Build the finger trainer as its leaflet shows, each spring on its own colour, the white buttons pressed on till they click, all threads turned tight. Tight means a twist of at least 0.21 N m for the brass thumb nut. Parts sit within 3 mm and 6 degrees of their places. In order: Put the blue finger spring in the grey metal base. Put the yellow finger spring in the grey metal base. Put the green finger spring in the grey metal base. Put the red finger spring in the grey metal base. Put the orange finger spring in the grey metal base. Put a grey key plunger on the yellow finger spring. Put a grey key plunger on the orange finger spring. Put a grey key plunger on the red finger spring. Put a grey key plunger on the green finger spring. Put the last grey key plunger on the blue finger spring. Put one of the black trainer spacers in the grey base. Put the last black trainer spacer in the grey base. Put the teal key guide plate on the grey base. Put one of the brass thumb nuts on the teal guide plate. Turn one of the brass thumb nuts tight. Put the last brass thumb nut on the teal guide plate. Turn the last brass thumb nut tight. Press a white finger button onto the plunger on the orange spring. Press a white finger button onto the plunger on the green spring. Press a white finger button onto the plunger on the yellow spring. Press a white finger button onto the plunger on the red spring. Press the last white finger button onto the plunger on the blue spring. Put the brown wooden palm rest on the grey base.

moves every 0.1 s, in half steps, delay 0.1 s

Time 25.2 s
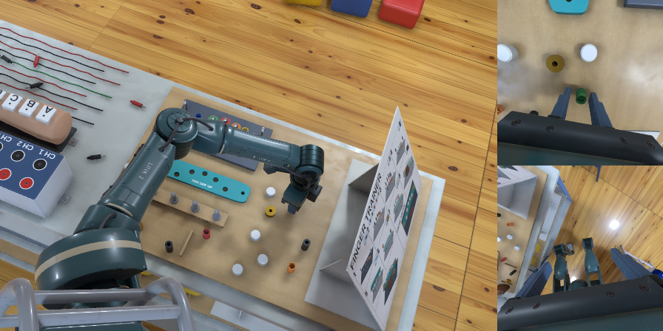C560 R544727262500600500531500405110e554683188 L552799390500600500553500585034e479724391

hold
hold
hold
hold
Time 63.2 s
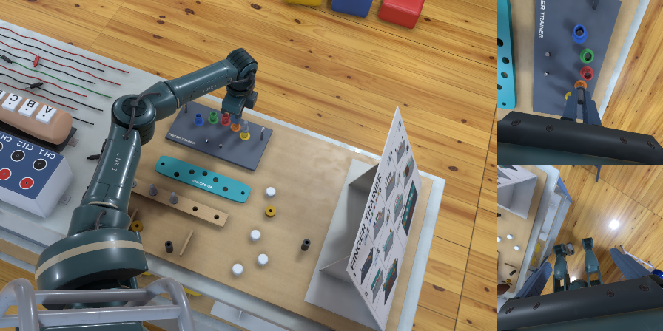C560 R544727262500600500531500405110e554683188 L513789447500600500537500593011e458722397

hold
hold
L500504500500500500515
hold
hold
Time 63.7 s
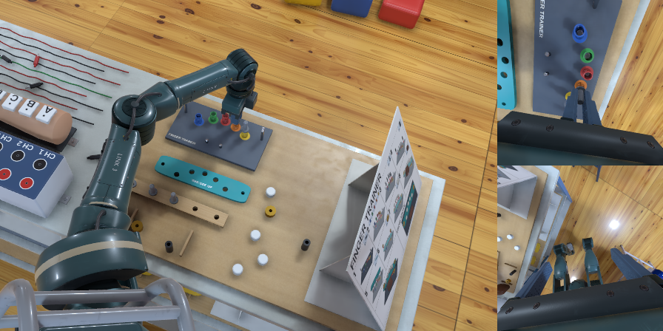C560 R544727262500600500531500405110e554683188 L513789447500600499537500593011e459722397

hold
L500490500
L500476500
L497454495500500500507
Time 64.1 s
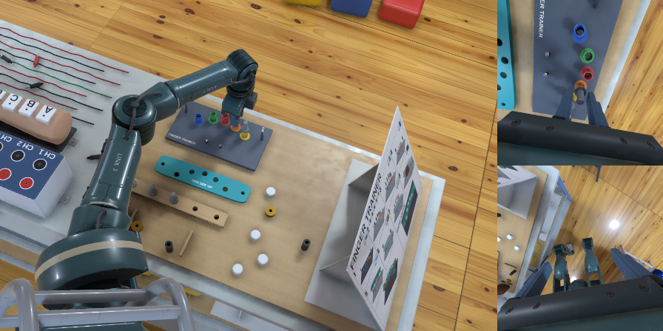C560 R544727262500600500531500405110e554683188 L513789447500600500537500593026e459722397

L491430486
L478434467
L459466441
L446492422500500500500
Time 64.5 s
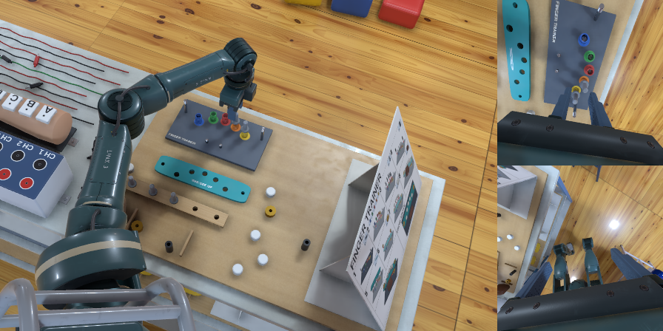C560 R544727262500600500531500405110e554683188 L511776443500600500538500593033e451717397

L444504415
L444506413
L442506413498500500500
L442506415
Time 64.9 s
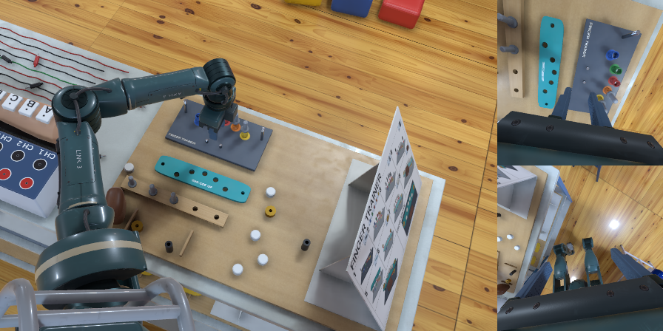C560 R544727262500600500531500405110e554683188 L499776426500600501538499593033e430714395

L444508415e426486471
L444508415e433490468
L444506415
L445514418
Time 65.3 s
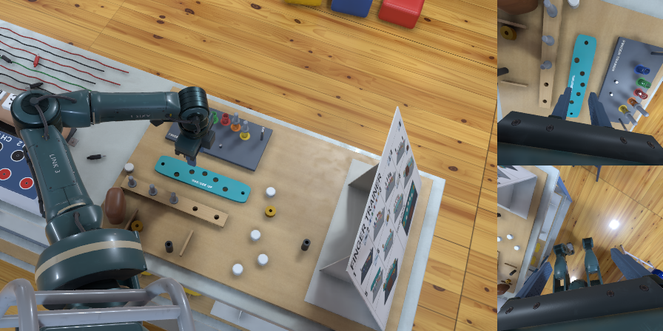C560 R544727262500600500531500405110e554683188 L486777407500600501538499593033e414710388

L450526425
L462534443
L481536472498500500500
L494528491
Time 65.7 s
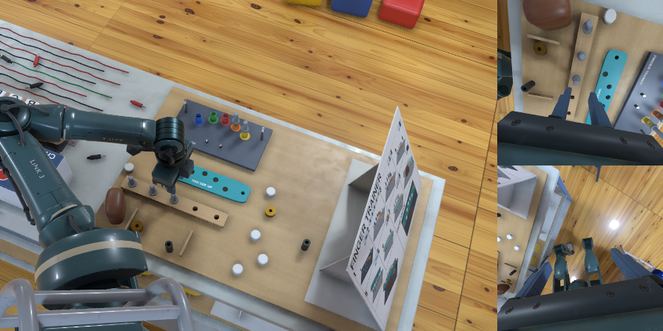C560 R544727262500600500531500405110e554683188 L476782392500600501537499593033e404707381

L498514498
hold
hold
L502520500
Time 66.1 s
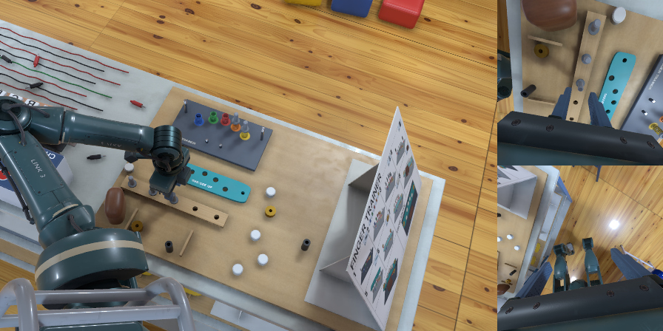C560 R544727262500600500531500405110e554683188 L475786391500600500537500593033e404706381

L502540500
L500546500
L498542500498500500500e509512508
L500528500e505512505
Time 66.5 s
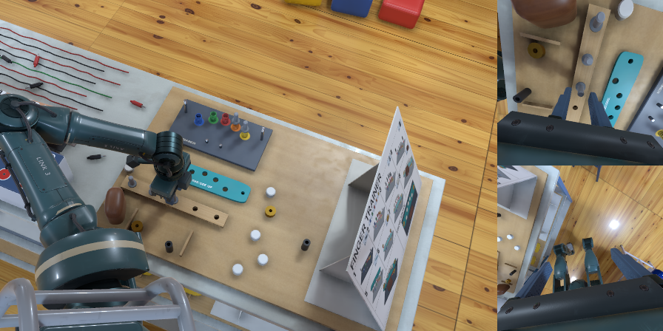C560 R544727262500600500531500405110e554683188 L475793391500600500537500593033e407707383

L502514500e505500505
Le505496503
hold
hold
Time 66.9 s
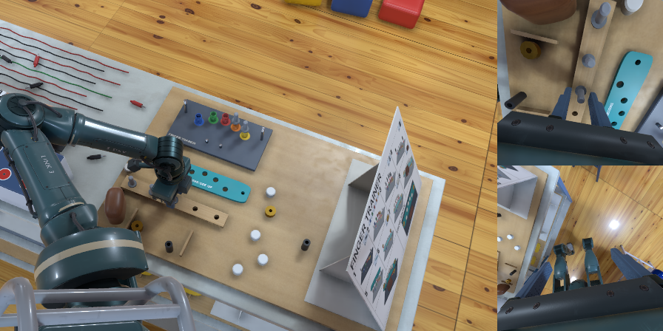C560 R544727262500600500531500405110e555683188 L475797391500600500537500593033e408708384

L500500500500500500468
hold
hold
hold
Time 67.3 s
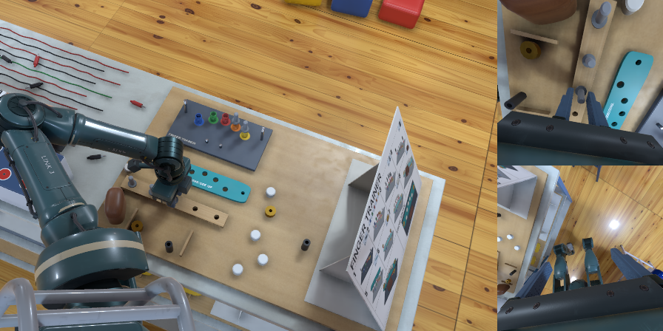C560 R544727262500600500531500405110e554683188 L475797391500600500537501593021e408708384

hold
hold
hold
hold
L500482500
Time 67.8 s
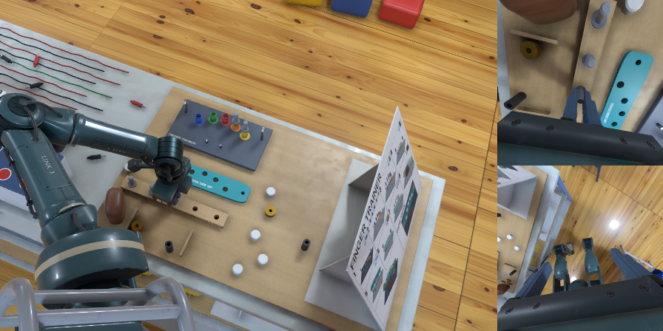C560 R544727262500600500531500405110e554683188 L475797391500600500537500593010e408708384

L501464504
L511448527502500500500
L524442552
L536456573
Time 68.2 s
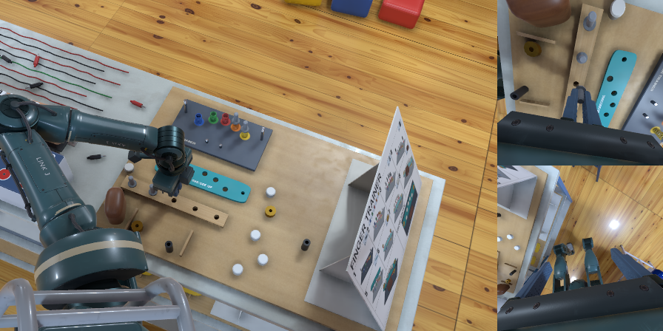C560 R544727262500600500531500405110e554683188 L477788395500600500537500593010e407707383

L544478584
L547492591
L548496593
L546498593
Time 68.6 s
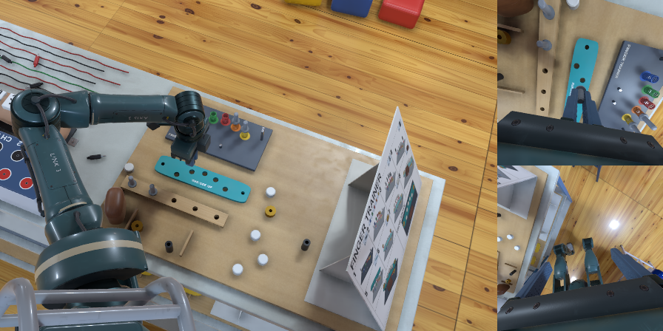C560 R544727262500600500531500405110e554683188 L487783413500600499537501593010e415710389

L547498591
L546498593
L548498593
L546498593
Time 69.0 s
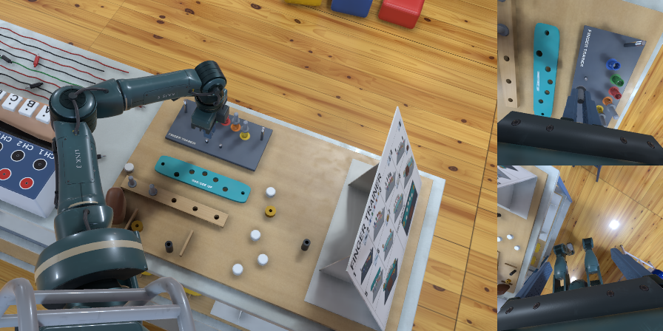C560 R544727262500600500531500405110e554683188 L497782433500600499538501593010e431714395

L543498588504500501500
L531500568
L521500545
L509500524
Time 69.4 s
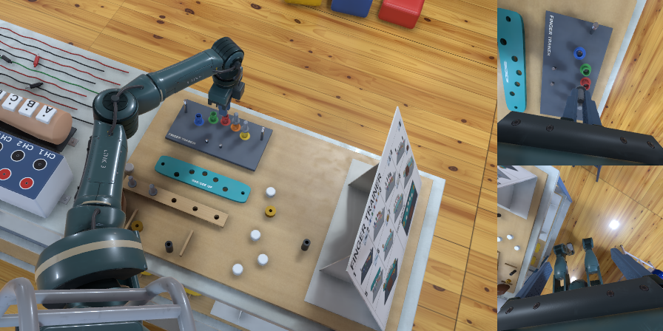C560 R544727262500600500531500405110e554683188 L505782449500600499538501593010e450718397

hold
hold
hold
L502510500
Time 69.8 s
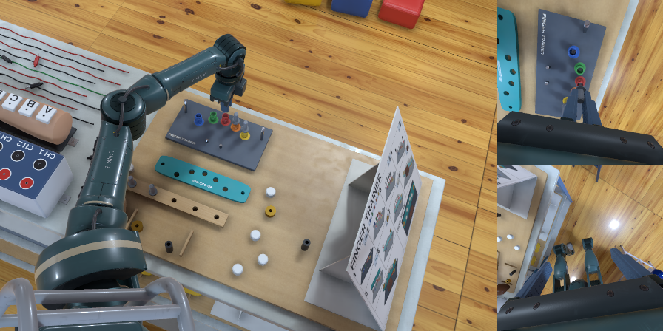C560 R544727262500600500531500405110e554683188 L506782451500600500538500593010e454719397

L502518498
L502520498
L500520500
L500518500
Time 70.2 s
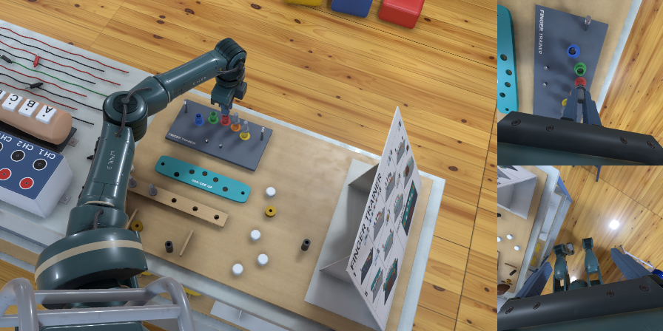C560 R544727262500600500531500405110e554683188 L507785451500600500538500593010e455720397

L500516500
L500514500
L500512500
hold
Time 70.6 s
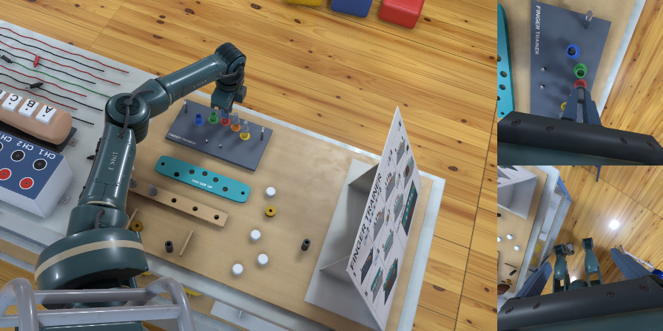C560 R544727262500600500531500405110e554683188 L507789451500600500538500593010e455721397

hold
hold
L500504500498500500515
hold
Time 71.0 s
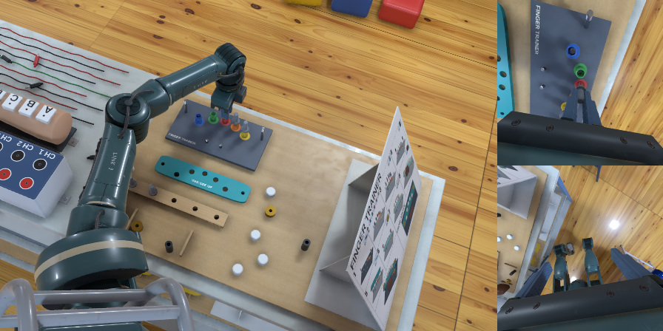C560 R544727262500600500531500405110e554683188 L507789451501600500538500593010e456721397

hold
hold
L500490500
L500476500
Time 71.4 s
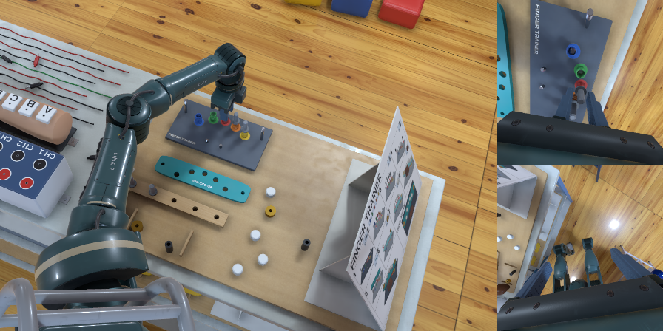C560 R544727262500600500531500405110e554683188 L507789451501600499538500593025e456721397

L497454495500500500507
L488432487
L474440468
L455474442
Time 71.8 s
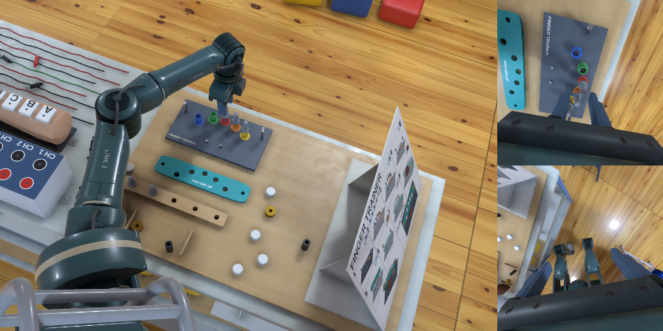C560 R544727262500600500531500405110e554683188 L505778449501600500538500593032e452718397

L441502427
L437512420
L439514418e409484477
L439516420e414488470
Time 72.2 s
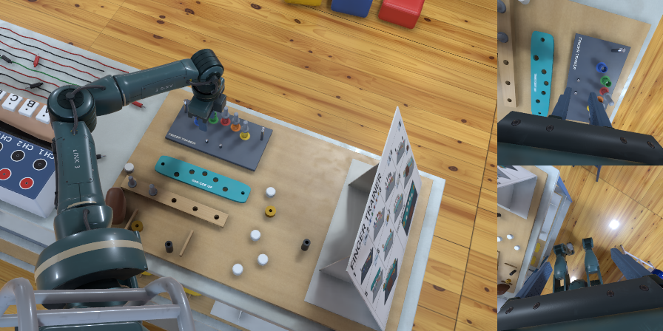C560 R544727262500600500531500405110e554683188 L492778433500600500538500593032e431714395

L438516422e421488468
L439516420e424484462
L439516420e429484459
L438518422e431484456
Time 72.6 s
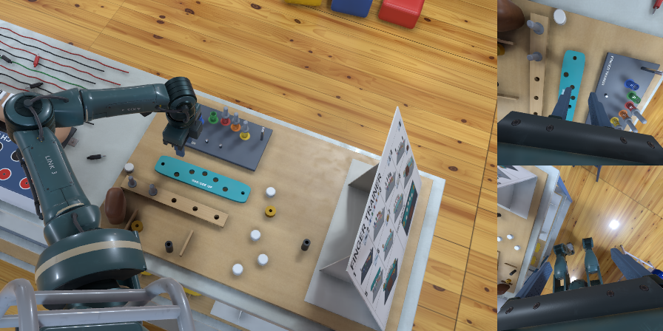C560 R544727262500600500531500405110e554683188 L479781416500600500538500593032e413710387

L440516423e436484452
L440516423e442482452
L450512435e452484456
L466508456
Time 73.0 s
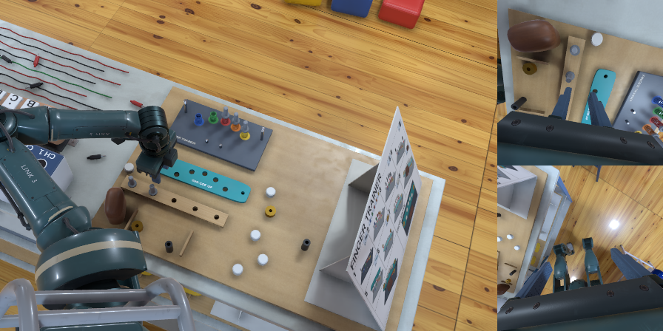C560 R544727262500600500531500405110e554683188 L466785399500600500537500593032e399707377

L478506475
L492502490
L498500498500500500500
hold
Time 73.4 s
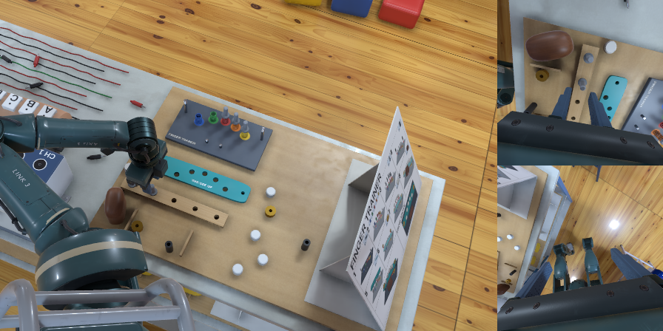C560 R544727262500600500531500405110e554683188 L462786395500600500537500593032e394705372

hold
L499520506
L498542510
L501548506
L502542502
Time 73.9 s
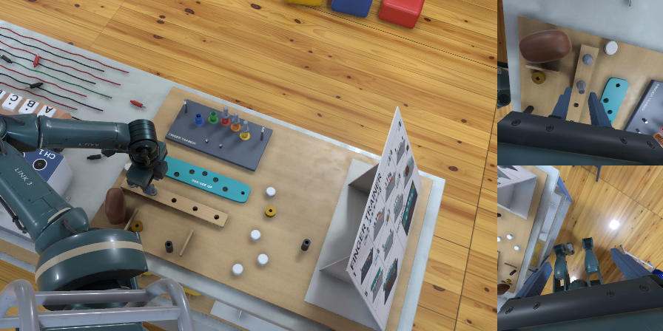C560 R544727262500600500531500405110e554683188 L461790396500600500537500593032e396705374

L500528500
L498514500
hold
hold
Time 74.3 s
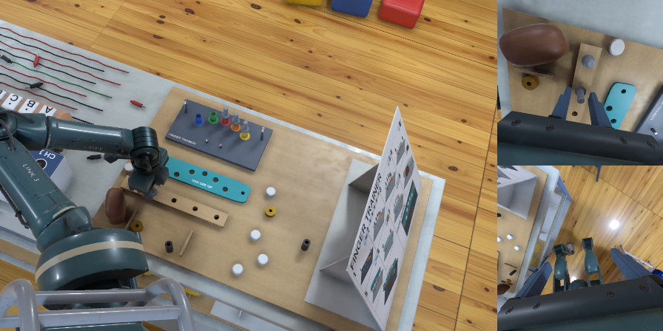C560 R544727262500600500531500405110e554683188 L461797396500600500537500593032e398706376

L502500498500500500468
hold
L500500500
hold
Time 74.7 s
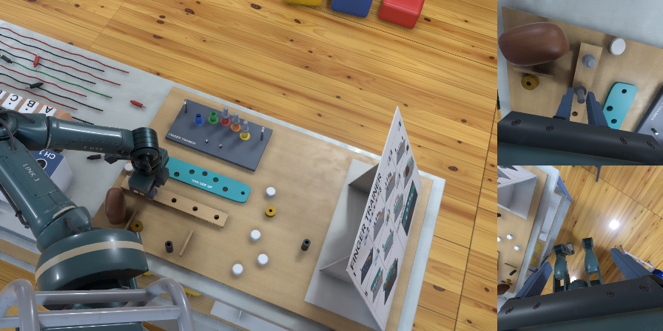C560 R544727262500600500531500405110e554683188 L462797396500600500537500593020e398706376

hold
hold
hold
hold
L500484500e489506492
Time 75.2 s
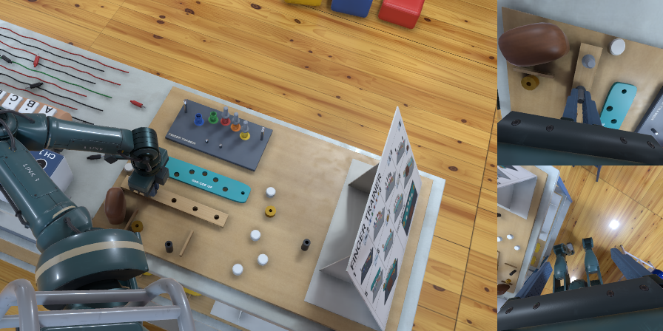C560 R544727262500600500531500405110e554683188 L462797396500600500537500593010e398706376

L503464505
L514448523
L527442546
L544458566
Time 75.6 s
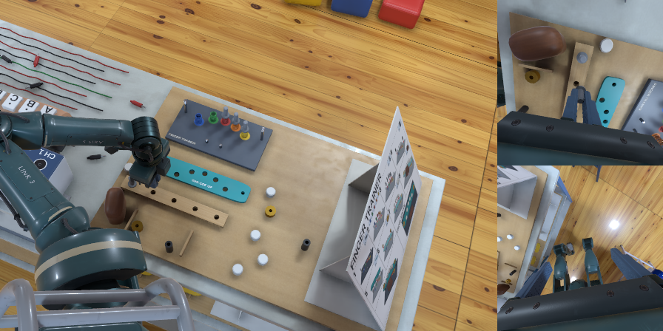C560 R544727262500600500531500405110e554683188 L464788400500600500537500593010e397706375

L551478580
L554490586
L554496586
L556498587502500500500
